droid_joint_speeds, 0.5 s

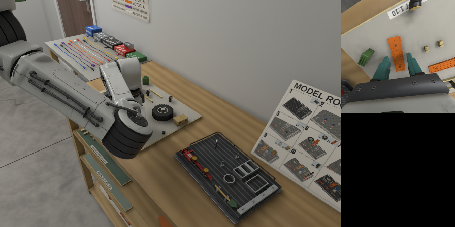R joints 68 64 -115 134 55 -93 85, 679 -9 41, 0 0 -100, 23 97 0, 46. Torso joints 471. Base. Camera 270 -661 649, 55 58 -60, 74 -67 3

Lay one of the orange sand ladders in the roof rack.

[0.01, -0.03, -0.06, -0.06, -0.06, 0.04, -0.02, 0.78, 0.000, 0.000, 0.000, 0.000]
